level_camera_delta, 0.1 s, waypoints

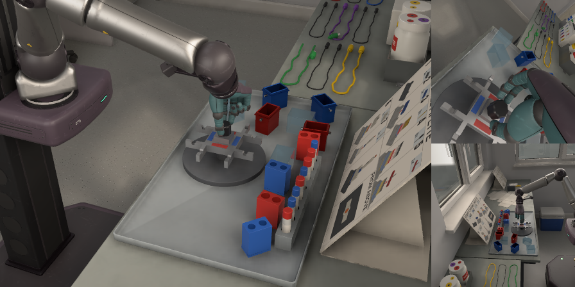R 13 673 1021, 1 100 0, 28 0 96, 35, tips 15 22 124, 23 72 125, 6 72 125, -10 40 66, -21 39 59. Base. Camera 778, 0 58 82, 100 1 0

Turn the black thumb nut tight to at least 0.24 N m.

R500502498500440501499t499500500i500500500m500499500r500500499l500500500 B500501500
